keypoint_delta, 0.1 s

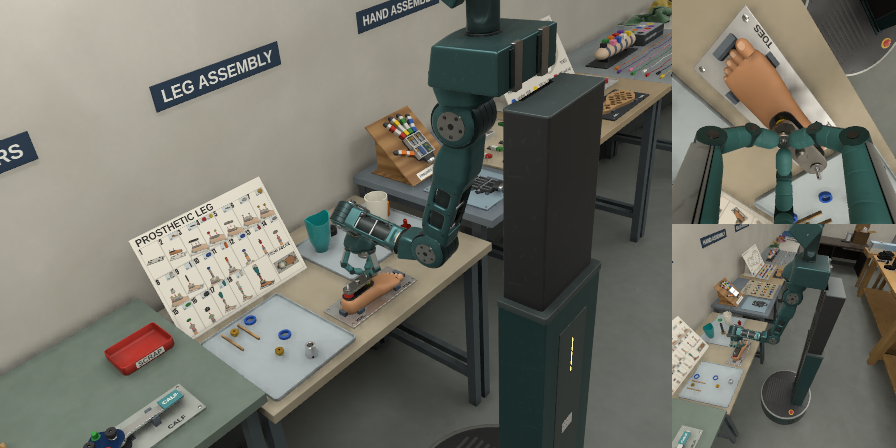R -56 1027 1477, -1 100 0, -43 0 -90, 13, tips 0 -15 136, 13 8 136, -13 7 136. Base. Camera 1119, -7 50 86, 99 14 0

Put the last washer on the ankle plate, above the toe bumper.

R500500500495499487506500512t500503499i498497498m502497498
